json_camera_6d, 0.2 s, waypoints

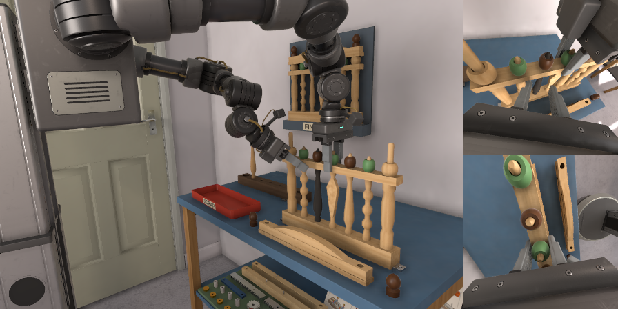R 272 31 857, 6 98 20, -81 16 -56, 30. L 193 30 891, 81 55 21, 12 20 -97, 34. Base. Camera 433, -5 -98 -20
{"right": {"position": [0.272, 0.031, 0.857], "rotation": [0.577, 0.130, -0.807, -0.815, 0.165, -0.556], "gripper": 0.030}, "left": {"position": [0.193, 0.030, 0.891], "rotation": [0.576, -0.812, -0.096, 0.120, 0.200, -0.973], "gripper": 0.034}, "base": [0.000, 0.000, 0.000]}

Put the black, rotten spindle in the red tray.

{"right": {"position": [0.272, 0.032, 0.857], "rotation": [0.577, 0.130, -0.806, -0.815, 0.159, -0.558], "gripper": 0.000}, "left": {"position": [0.193, 0.029, 0.892], "rotation": [0.572, -0.815, -0.093, 0.123, 0.197, -0.973], "gripper": 0.034}, "base": [0.000, 0.000, 0.000]}
